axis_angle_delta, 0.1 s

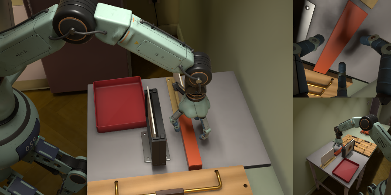R 572 133 56, 0 1 -100, 92 39 0, 76, tips 0 -47 147, 40 23 146, -40 23 146. Camera 669 -610 970, -22 66 -72, 96 29 -3

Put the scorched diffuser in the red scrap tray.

position: 0.0 0.0 3.3; rotation: -0.18 0.98 0.09 0.1; gripper: 6.8; thumb: 0.0 0.5 0.0; index: -0.4 -0.3 0.0; middle: 0.4 -0.2 0.0
